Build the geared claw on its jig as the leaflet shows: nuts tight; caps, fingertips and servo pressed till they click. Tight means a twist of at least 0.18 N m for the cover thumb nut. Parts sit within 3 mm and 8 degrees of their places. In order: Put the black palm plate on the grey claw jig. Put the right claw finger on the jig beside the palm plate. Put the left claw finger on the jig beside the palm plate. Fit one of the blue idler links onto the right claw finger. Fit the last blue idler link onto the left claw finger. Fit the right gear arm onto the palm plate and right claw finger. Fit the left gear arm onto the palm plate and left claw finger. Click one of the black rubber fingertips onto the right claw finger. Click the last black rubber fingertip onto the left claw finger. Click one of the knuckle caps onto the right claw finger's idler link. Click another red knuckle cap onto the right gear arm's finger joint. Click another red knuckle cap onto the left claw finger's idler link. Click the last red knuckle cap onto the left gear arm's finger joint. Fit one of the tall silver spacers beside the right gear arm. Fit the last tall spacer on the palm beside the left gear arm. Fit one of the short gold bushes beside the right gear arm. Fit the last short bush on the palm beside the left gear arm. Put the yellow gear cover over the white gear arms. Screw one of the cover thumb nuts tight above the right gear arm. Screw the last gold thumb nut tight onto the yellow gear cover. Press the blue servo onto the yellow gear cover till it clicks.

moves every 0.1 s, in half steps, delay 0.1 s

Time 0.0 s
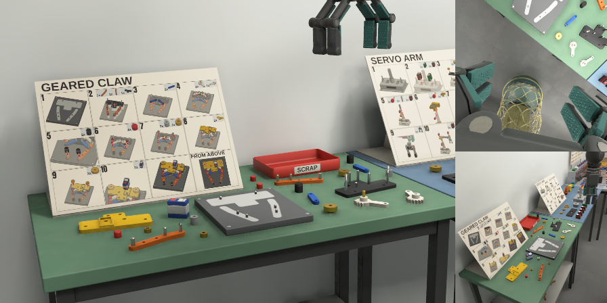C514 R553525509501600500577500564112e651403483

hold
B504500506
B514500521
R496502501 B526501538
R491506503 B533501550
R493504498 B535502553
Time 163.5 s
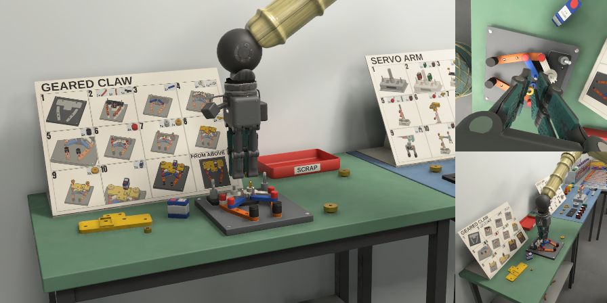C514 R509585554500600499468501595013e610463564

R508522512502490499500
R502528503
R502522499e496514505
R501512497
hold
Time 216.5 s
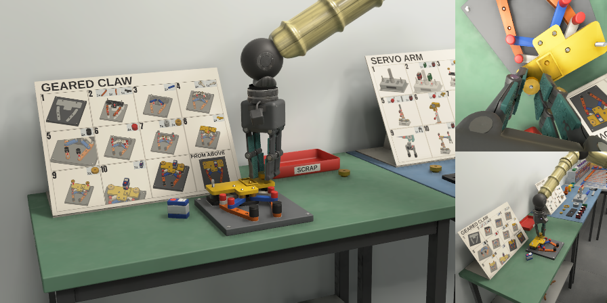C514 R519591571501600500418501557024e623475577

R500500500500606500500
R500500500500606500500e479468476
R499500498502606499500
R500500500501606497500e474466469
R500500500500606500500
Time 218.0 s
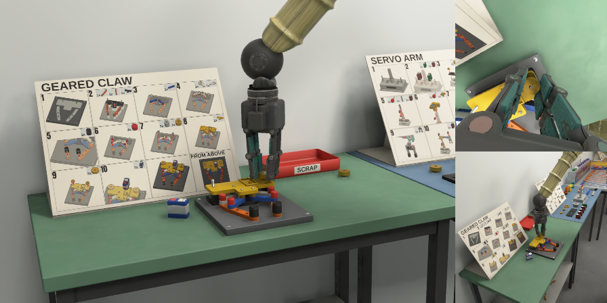C514 R519591571500600500588500452023e601449547

R500502500502606499500
R500502500500604500500
R500502500500602500500e459492443
R500502500502568499500
R500502500502526499500
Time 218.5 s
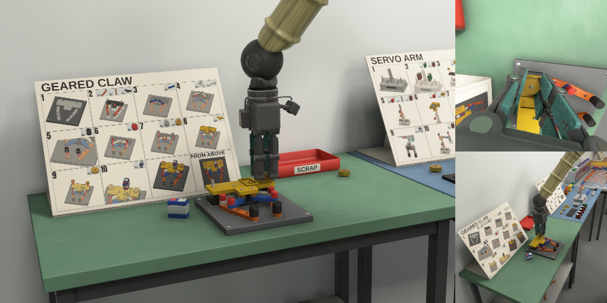C514 R519591571500600500511500401023e589444532

hold
R500502500500500500500
R500502500500498500511
R500502500500498500500
hold
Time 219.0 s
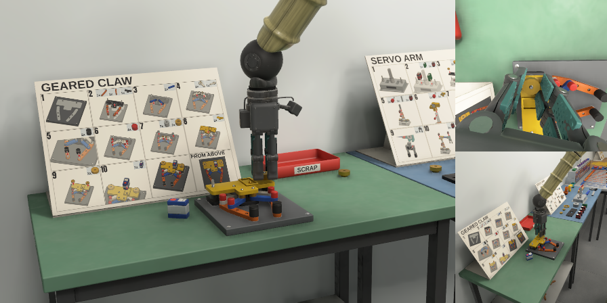C514 R519591571501600500505500400034e588444529

hold
R499498498500496500500
R499498498500464500500
R500498500500422500500e532506546
R503500501500398500500
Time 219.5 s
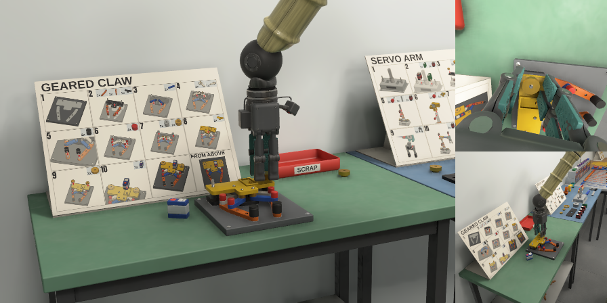C514 R519591571501600500534500406035e591445534

R501500502500394500500e543514560
R499500498500394500500
R499500498500394500500e542522558
R502500499500396500500
R500498500500396500500e541528557
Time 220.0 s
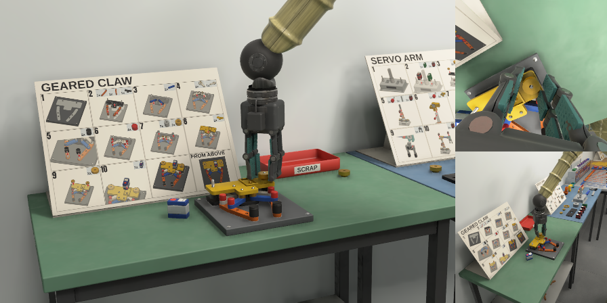C514 R519591571501600500595499469035e600448547

R499498498499394498500
R500500500499394498500
R500500500500394500500e537534547
R502500499500394500500
R500500500500396500500e534538542
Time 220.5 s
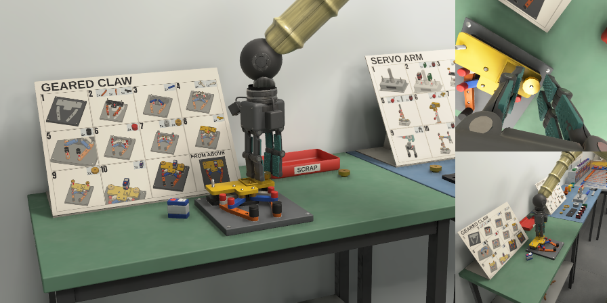C514 R519591571501600500577499564035e610457561

R499500498498396501500
R500500500498394501500
R500498500500394500500e524536532
R499500498500394500500
R499500498500394500500e521536527
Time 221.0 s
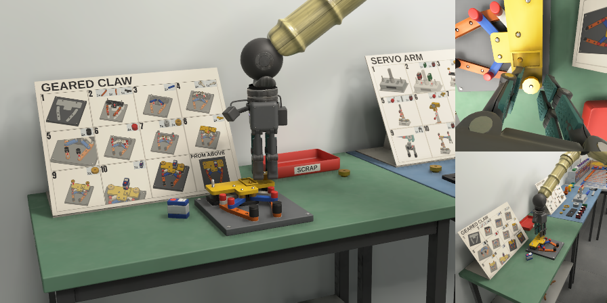C514 R519591571501600500487500599035e618467571

R502500499500396500500
R502500499500394500500e517532522
R499500498500394500500
R500500500500394500500e515532519
R500500500500394500500
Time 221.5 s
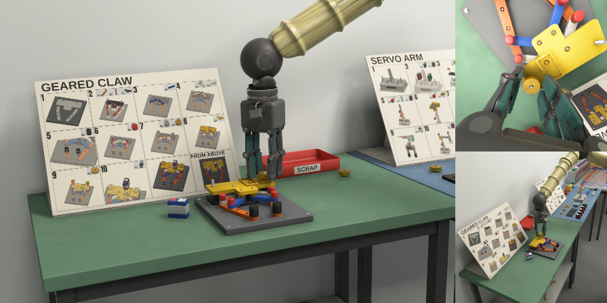C514 R519591571501600500409501542035e623475577

R500500500500394500500e514532517
R499498498500396500500
R501500497500398500500
R500500500500430500500e508518509
R500500500
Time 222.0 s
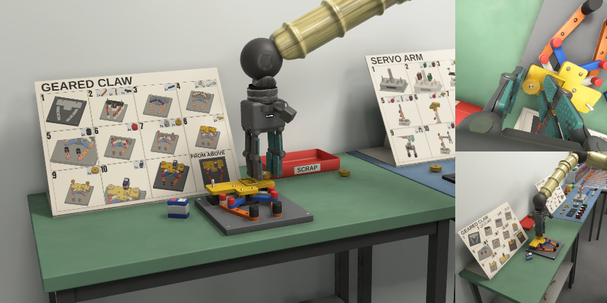C514 R519591571501600500414501450035e626482581

R500500500500496500500
R499498498500500500465
hold
hold
hold
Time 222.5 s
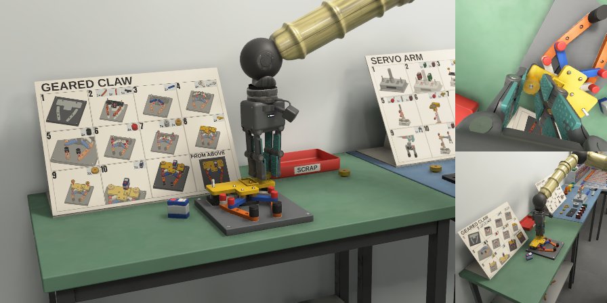C514 R519591571501600500416501445024e627484581

R500500500500502500500
R500500500500536500500
R500500500500578500500e494482492
R500500500500600500500
R501500497500606500500e489476488
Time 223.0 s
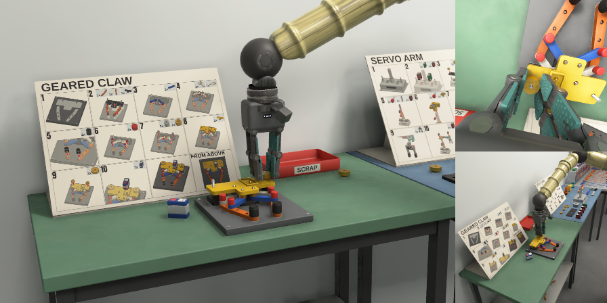C514 R519591571501600500402501481023e626482581

R501500497500608500500
R500500500500606500500e487472485
R500500500502606499500
R500500500502604499500e482472481
R500500500500604500500
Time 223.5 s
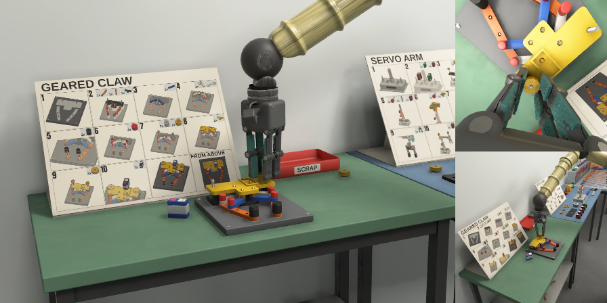C514 R519591571501600500439500579023e622473575

R500500500500606500500
R500500500500606500500e478466474
R500500500500608500500
R500500500500606500500e474466469
R500500500501606497500
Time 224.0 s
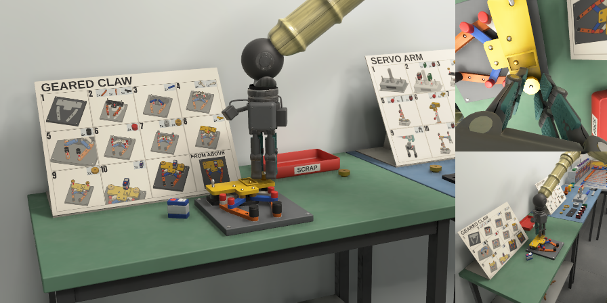C514 R519591571500600500525500597023e617465570

R500500500501606497500e470466463
R499500498502606499500
R500500500502606499500e468466457
R500500500500606500500
R500500500500606500500
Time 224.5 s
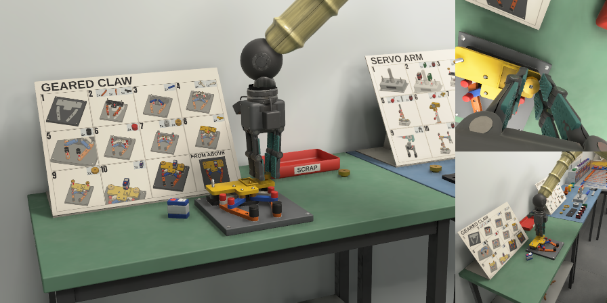C514 R519591571501600499595499531023e609456559

R500502500502606499500e461470449
R500502500502604499500
R500502500502604499500
R500502500502606499500e457478440
R500502500502606499500
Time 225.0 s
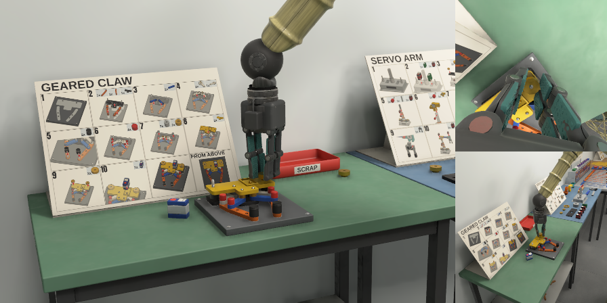C514 R519591571501600500577499436023e599448545

R500502500500606500500
R500500500500490500500e503502505
Re521508531
hold
hold
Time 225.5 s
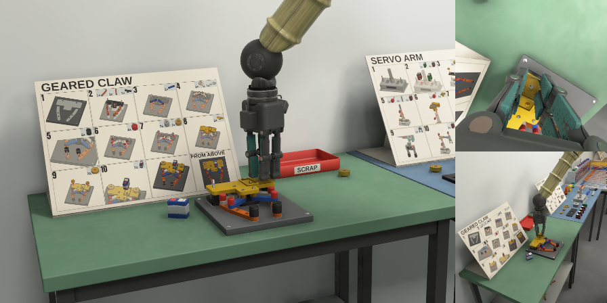C514 R519591571501600499558499418023e595446540

hold
hold
R500500500500512500500
R500500500500524500500
R499500498500528500500
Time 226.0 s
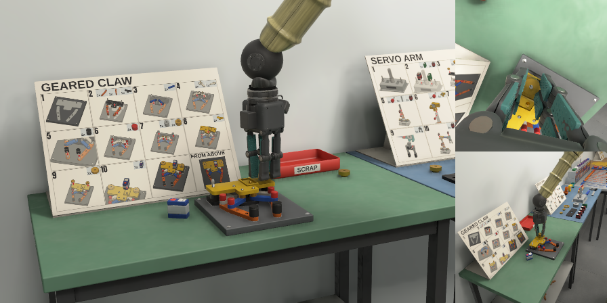C514 R519591571501600499551499414023e594446539

R500500500500528500500
R500500500500518500500
hold
hold
R500500500502508499500
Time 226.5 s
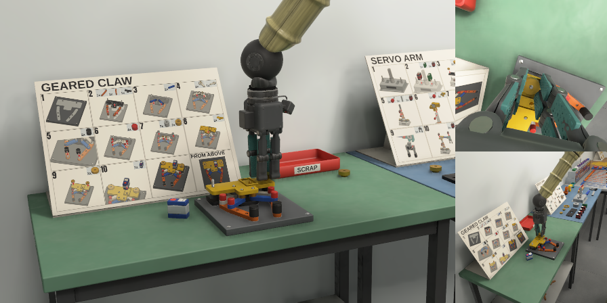C514 R519591571501600499540499408023e593445537

R500500500502516499500
R500500500500518500500
R500500500500516500500e498500497
R500500500500510500500
hold
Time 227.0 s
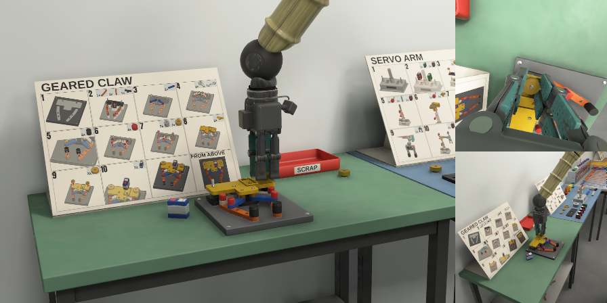C514 R519591571501600499529499404023e591445535

hold
R500500500500502500511
hold
hold
hold
R500498500
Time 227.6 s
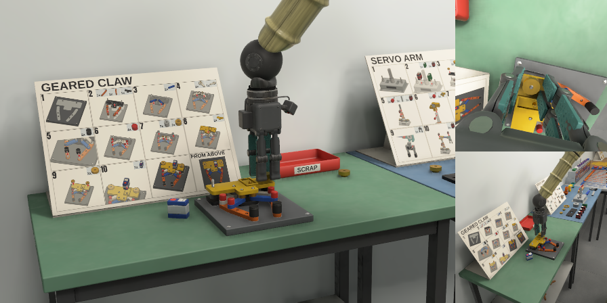C514 R519591571501600499528499404034e591445535

hold
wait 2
R500474500
R503452501500498500507
R517452510500480500500
R533468524500460500500
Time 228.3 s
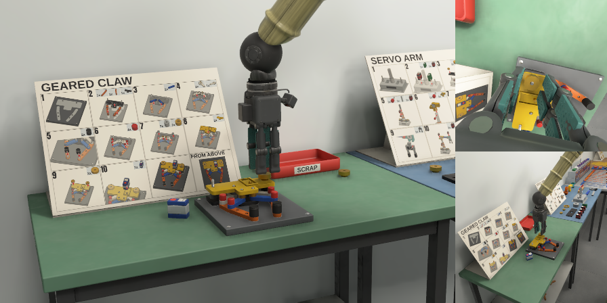C514 R519585571501600500531499405041e596440534

R550484541500442500500e567492556
R564494551500430500500e580502574
R571500558500422500500e587508578
R574504559500418500500e589516577
R575510560500418500500e591524576
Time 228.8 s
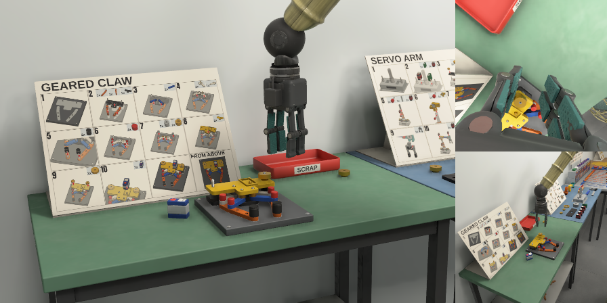C514 R535582584501600500581499441041e617441553

R576514562501418497500e594530574
R575518560502416499500
R574522559500416500500
R572524555500420500500
R567528551502424499500e581546551
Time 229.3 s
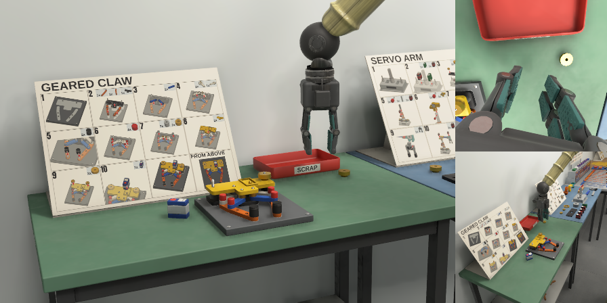C514 R554586599501600500600499508041e638448568

R555528542502434499500
R543528534499446498500
R526524521500462500500
R515520511502474499500
R507514503
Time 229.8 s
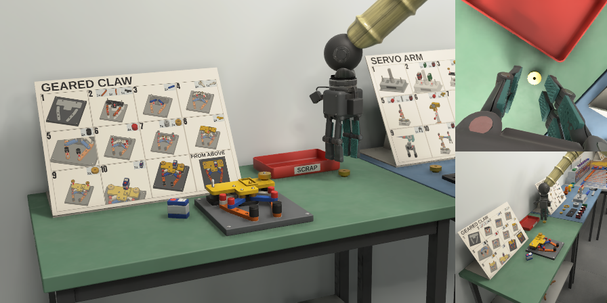C514 R567594610500600499580500561041e654459579

R500508500
R500502500500500500500
R500500500
hold
hold
